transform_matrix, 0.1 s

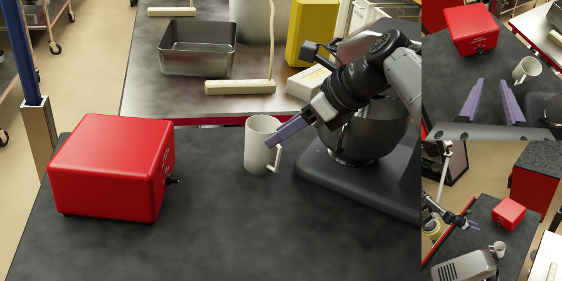R 502 -30 208, 47 43 -78, 69 -72 2, 34. Camera -65 215 604, 81 -18 -56, -20 -98 2
matrix: 0.554 0.691 0.465 0.502 0.544 -0.723 0.426 -0.030 0.630 0.018 -0.776 0.208; gripper: 0.034

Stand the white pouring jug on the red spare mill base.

matrix: 0.614 0.576 0.540 0.540 0.446 -0.817 0.364 -0.037 0.651 0.018 -0.758 0.197
